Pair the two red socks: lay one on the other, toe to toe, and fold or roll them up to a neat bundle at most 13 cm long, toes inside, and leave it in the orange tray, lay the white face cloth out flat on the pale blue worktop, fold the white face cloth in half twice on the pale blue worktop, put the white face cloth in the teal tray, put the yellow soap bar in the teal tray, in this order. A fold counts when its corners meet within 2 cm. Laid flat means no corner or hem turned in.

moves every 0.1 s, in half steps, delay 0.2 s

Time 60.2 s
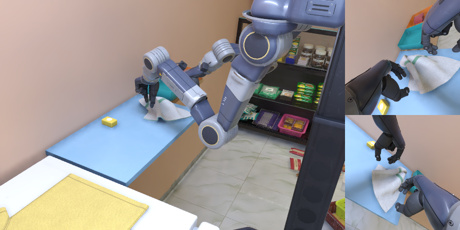C527 R524633552495600503410495544033t515523624i524570625m506570625r490541566l479539560e605605591 L490633539499600502531503405029t515476624i524431625m506431625r490460566l478461559e544618465

hold
hold
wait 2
L501498497
hold
hold
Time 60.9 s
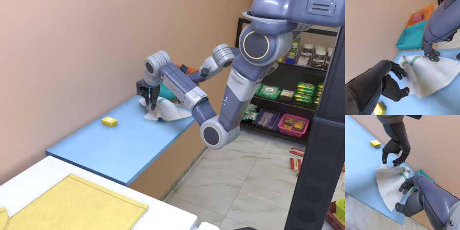C527 R524635550495600502410495544033t515523624i524570625m506570625r490541566l479539560e605605590 L490635540499600503531503405029t515476624i524431625m506431625r490460566l478461559e545619464

R501526497 L499526498
R501550497 L500550500502498499500
R501550497 L502550499
R502538499 L502538499
R502520499 L502520499
hold
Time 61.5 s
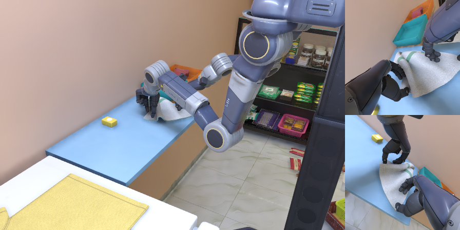C527 R523643550495600502410495544033t515523624i524570625m506570625r490541566l479539560e608606589 L490643540499600504532504405029t515476624i524431625m506431625r490460566l478461559e547619462

Rt500503500i500499500m500499500
Rt500507499i499496499m500497499r500500498l500500498
Rt501512498i499494499m500495499r500500497l501500497 Lt500497500i500503500m500503500
R499502498t501515496i499492498m500493498 Lt500496500i500504500m500504500
R497502499t501513497i500493499m500494499r500500497l501501497
R498500501t500509498i500494499m500494499r500500497 Lt500496500i500504500m500504500
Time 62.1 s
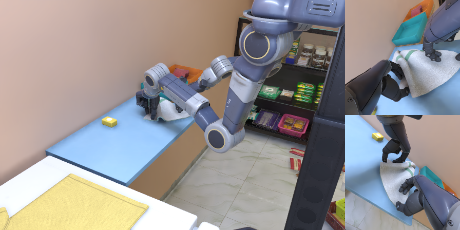C527 R524646550495600502410495544025t515528623i523567625m506568624r490541565l479539558e609606589 L490646540499600504532504405029t515475624i524432625m506431625r490460566l478461559e548620462

R498498501t500505499l500500498 Li500504500m500504500
R498498501t500504499i499496499m500496499r500500497l500500498 Lt500497500i500504500m500504500
R498500501t500505499i499496499m500496499l500500498 Lt500497500i500504500m500504500
R498500501r500501497l500501498 Lt500496500i500505500m500504500
R498498501i500496500r500501497l500501498 Lm500504500
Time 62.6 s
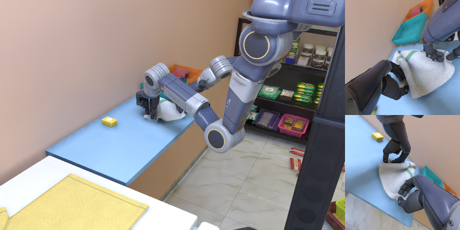C527 R523646551495600502410495544005t516541620i523560623m506560623r490540561l479540555e608606589 L490646540499600504532504405018t515471624i524438625m506438625r490460566l478461559e548620462

R496498502t500506498i500495499m500496499l500501498 Lt500496500i500505500m500504500
Rr500501498l500501498 Lt500496500i500505500m500504500
R497500499t500507498i500495499m500496499 Lt500496500i500505500m500504500
R497500499m500496499r500501499 Lt500496500i499506500m500504500
Ri499494499r499501499 Lt500495500i499506500m500505500
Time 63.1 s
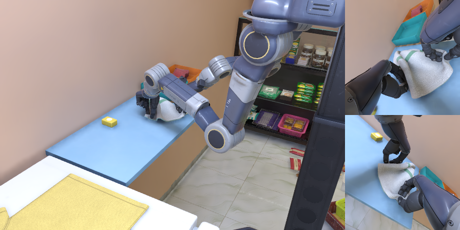C527 R522646551495600502410495544003t516541621i523558624m506558623r490541557l478541552e608606589 L490646541499600504532504405009t515467624i524443625m506443625r490460566l478461559e548620462

Rt500508497m500495498 Lt500494500i499507499m500505500
Rt500509497i499494498 Lt501493499m500506499
Ri499494498r500501500 Lt501497499m500507499
Lt501491498i499506498m499504498
Lt501484495i497509497m499507496r500500498l501500498
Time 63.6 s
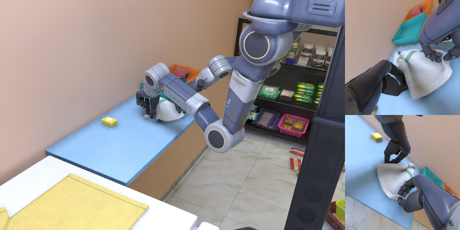C527 R521646551495600502410495544002t516541622i523558625m506557623r489543556l478542551e608606589 L490645541499600504532504405002t515465626i525449626m507447627r490460566l478461559e548620462

Lt502477492i496511496m499509494r500500497
Lt502477492l501500497
Ri499493498 Lr500500497
Lr500500497l500500498
Rm499495499 Ll500500498
Rt500510497 Lr500500497l500499498
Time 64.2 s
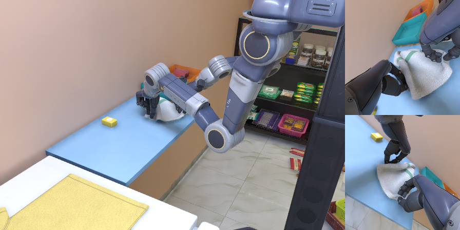C527 R521646551495600502410495544002t516541622i523557625m507557623r490543556l478542551e608606589 L490645541499600504532504405001t514465625i524450626m508448626r490460562l479461556e548620462

R503484501 L498488496l500499498
R507458501m500494498e489494508 L495460496r500499497l500499498
R506440503501498502500t501511496i499492497e488488516 L494438494503496501500l500499498
R505434509501492506500 L496432489505490504500l500499498
R501434515502484508500t500512496 L498434483507482505500r499499498
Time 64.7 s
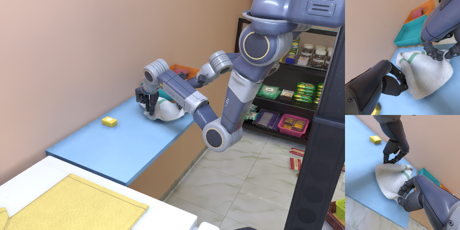C527 R522640552495600502410494544002t516540623i523557625m506557624r490543556l478542551e607606590 L489640540499600504533504406001t514465625i524450625m508448626r490460558l479459553e547620463

R496436518504478511500 L502436478513474507500
R494438522505474513500m499494497 L504438477514472508500
R494438522504472516500e530458538 L503438476514470508500i497510496r500498499
R492438523504474516500m500493497e531454540 L501438477514470508500
R492438523504474516500m500493497 L501438477514470508500
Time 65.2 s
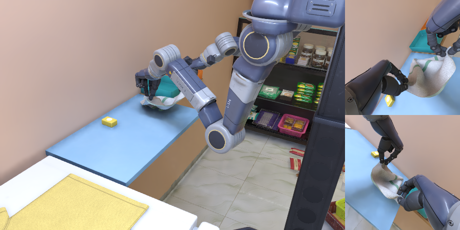C527 R520622557484599503405484526002t517541623i524557625m506557625r490543556l478542551e609599598 L488622536491599513551516415000t514465625i524451625m508448626r490459556l478458551e549620462

R483438523504474516500i498491497 L498438480514470508500
R472438524501478515500 L491438487513470511500
R462438526500480516500 L482438492512470514500
R454438528499482519500i499491497e500456525 L477438495510470515500
R451438527499482519500t500512495e495454523 L476438497510470515500
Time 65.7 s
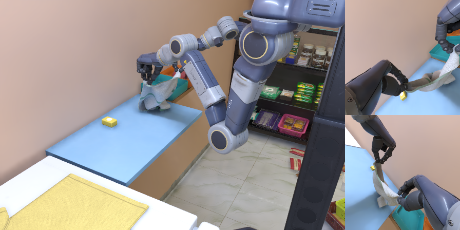C527 R515607563471596501404471505001t517541623i523557625m506556625r490543556l478542551e616586607 L487606531478595521569530434000t513465625i523452625m508448626r490457556l478458551e551620462

R451438527499482519500e491454521 L474440498510470515500
R443446529500486516500e478458519 L465448503508474511500
R431460528500492512500e459462516 L446460514507478508500
R422476529499496507500 L429476520502482504500
R419492531501498502500 L422492524500486500500
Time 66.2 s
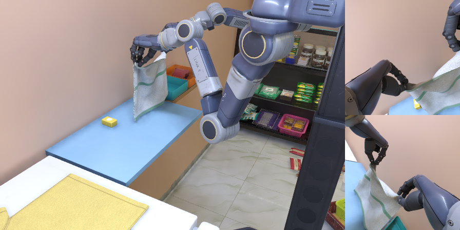C527 R498589571455589494411455489000t517541623i524557625m506556625r490543556l478542551e613573614 L477589532459589520580546461000t512465625i523453625m508448626r490457556l478458551e545618469

R427504529501500497500 L426502527499490498500
R438514525500500496500 L437512527498492496500
R458514519501500497500e461486496 L458514519
R483506507 L483508507
hold
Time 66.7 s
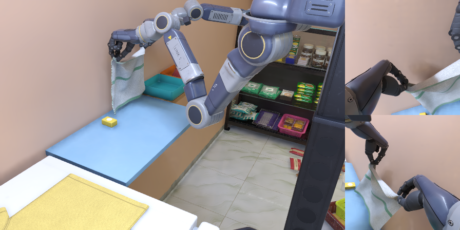C527 R478589579457590493411456487000t517541623i524557625m506556625r490543556l478542551e597566614 L457589539459590515585544470000t512465625i523453625m508448626r490457556l478458551e535611479

L504498498500500500500
hold
L501500497
hold
hold
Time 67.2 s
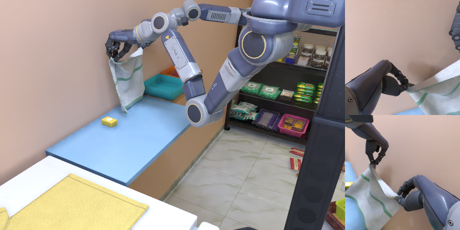C527 R477589580456590493411456487000t517541623i524557625m506556625r490543556l478542551e595565614 L456589540459590515585544470000t512465625i523453624m508448626r490457556l478458551e534610480

R500500496
hold
hold
hold
hold
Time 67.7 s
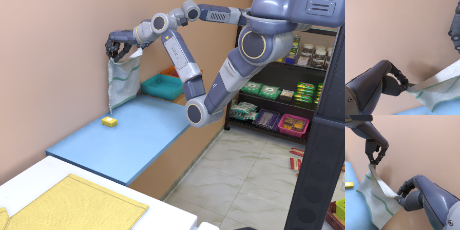C527 R477590580456590493411456487000t517541623i524557625m506556625r490543556l478542551e595565614 L456590540459590515585544470000t512465625i523453624m508448626r490457556l478458551e534610480

hold
hold
hold
hold
hold
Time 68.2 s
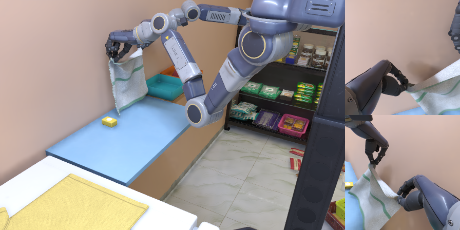C527 R477590580456590493411456488000t517541623i524557625m506556625r490543556l478542551e595565614 L456590540459590515585544470000t512465625i523453624m508448626r490457556l478458551e534610480

hold
hold
hold
hold
hold
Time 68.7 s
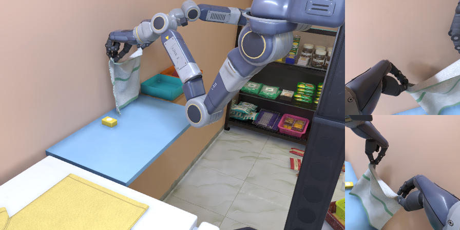C527 R477590580456590493411456487000t517541623i524557625m506556625r490543556l478542551e595565614 L456590540459590515585544470000t512465625i523453624m508448626r490457556l478458551e534610480

hold
hold
hold
hold
hold
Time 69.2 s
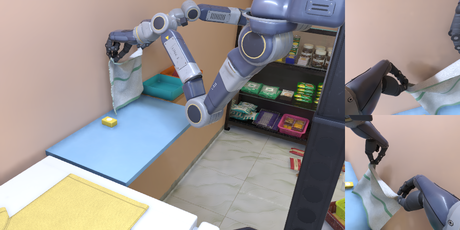C527 R477590580456590493411456487000t517541623i524557625m506556625r490543556l478542551e595565614 L456590540459590515585544470000t512465625i523453624m508448626r490457556l478458551e534610480

hold
hold
hold
hold
hold
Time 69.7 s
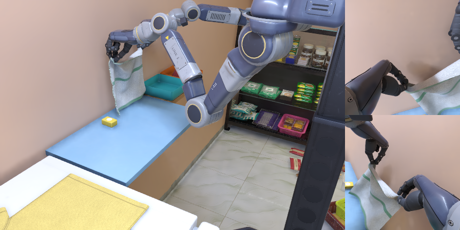C527 R477590580456590493411456487000t517541623i524557625m506556625r490543556l478542551e595565614 L456590540459590515585544470000t512465625i523453624m508448626r490457556l478458551e534610480

hold
hold
hold
hold
hold
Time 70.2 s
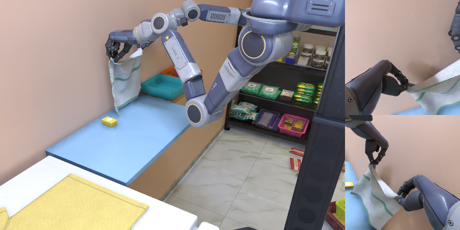C527 R477590580456590493411456487000t517541623i524557625m506556625r490543556l478542551e595565614 L456590540459590515585544470000t512465625i523453624m508448626r490457556l478458551e534610480

hold
hold
hold
hold
hold
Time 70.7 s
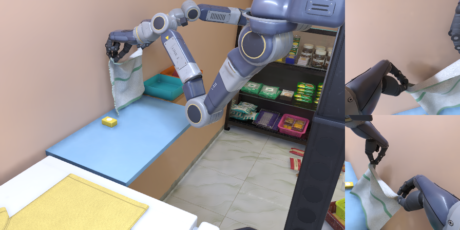C527 R477590580456590493411456488000t517541623i524557625m506556625r490543556l478542551e595565614 L456590540459590515585544470000t512465625i523453624m508448626r490457556l478458551e534610480

hold
hold
hold
hold
hold
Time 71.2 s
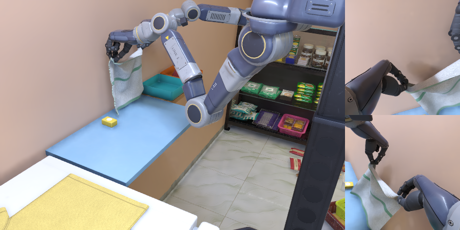C527 R477590580456590493411456488000t517541623i524557625m506556625r490543556l478542551e595565614 L456590540459590515585544470000t512465625i523454624m508448626r490457556l478458551e534610480

hold
hold
hold
hold
R510520492501500497500 L508522493499498498500
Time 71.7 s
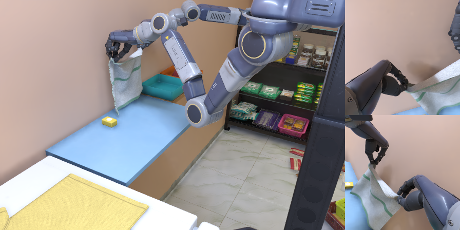C527 R477590580456590493411456488000t517541623i524557625m506556625r490543556l478542551e595565614 L456590540459590515585544470000t512465625i523454624m508448626r490457556l478458551e534610480

R520544487502502495500 L518544488500496496500
R534552479501504493500 L535550481499492494500m497511495
R548550471501504490500 L549550473497490490500
R554556466502506483500e519528494 L556556469496490484500
R556560465502508478500e512522493 L557562467496490480500
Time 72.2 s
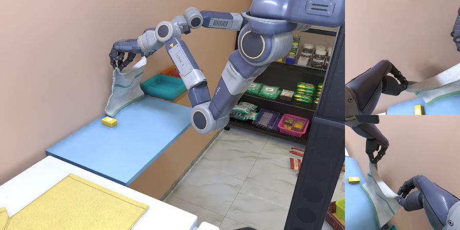C527 R482599577461592495409460489000t517541623i524557625m506556625r490543556l478542551e598570613 L461599537462592512588540473000t512463625i521458623m507447626r490457556l478458551e538613476

R556564465502508478500e510522492 L556566465495490478500
R555564463501506477500 L557566467495490478500
R556564465501506477500 L557564467495490478500
R556564465501508477500 L557562467494490476500
R556562465501508477500 L557564467494490476500
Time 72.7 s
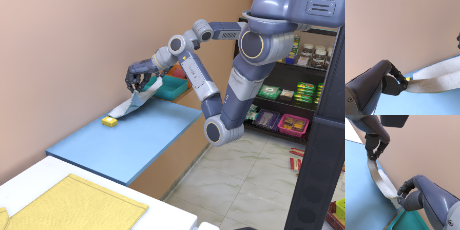C527 R498617568479598498402479495000t517540623i524556625m506555624r490543556l478542551e602578611 L478617528479598506596522481000t512463625i521458623m505447626r490457556l478458551e548619468

R554562466502508474500e492516490 L553562469494490476500
R547556470500508470500e478506494 L546556472495490471500
R538550474499508469500e469502494 L538550477496488468500
R525544484500506475500 L525544484496490475500
R513536491501504486500 L515538490499492485500
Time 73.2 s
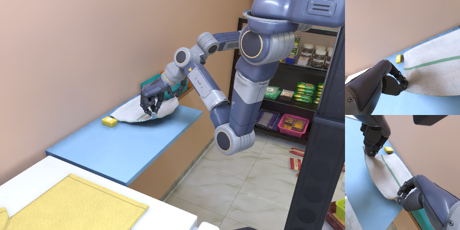C527 R514634560503600499400503503000t517540623i524556625m506555624r490543556l478542551e602584608 L493634520504600500599496490000t512463625i521458623m505447626r490457556l478458551e555621461

R504532495500502500500 L505532497500496500500
R498526501500500512500 L498526501500498513500
R502520504502500517500 L500520500501500518500
R508516498502500517500 L505514497502500517500
R515508490500500513500 L514508492502500512500
